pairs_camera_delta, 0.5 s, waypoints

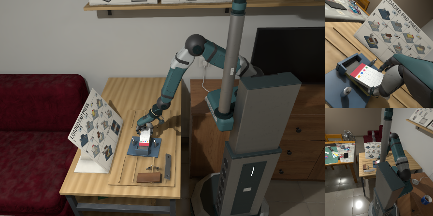R -102 149 1448, 3 81 59, -100 0 5, 34, tips 14 12 124, 15 77 125, 6 45 63. Base. Camera 1099, -4 -78 -63

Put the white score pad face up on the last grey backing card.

position x=-2 y=+0 z=-8 rotation rx=-2.0 ry=+2.3 rz=+1.3 grip=-15 thumb thumb_x=+0 thumb_y=+15 thumb_z=-1 index index_x=+2 index_y=-15 index_z=-3 middle middle_x=+0 middle_y=+0 middle_z=+0 | base forward=+0 left=+0 turn_left=+0.0
